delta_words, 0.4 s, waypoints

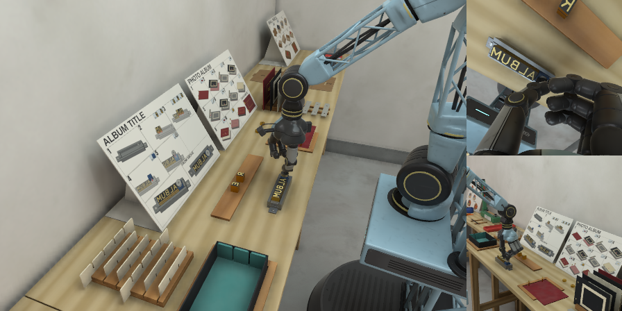R 167 609 882, -1 100 0, -18 0 98, 0, tips 0 1 175, 30 14 133, 0 15 132, -30 14 132. Base. Camera 681, 0 54 84, 100 0 0

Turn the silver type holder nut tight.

R right 5 down 5 near 8 cw 39 tipright 1t500492505i500500500m500501501r500500500 B500500500
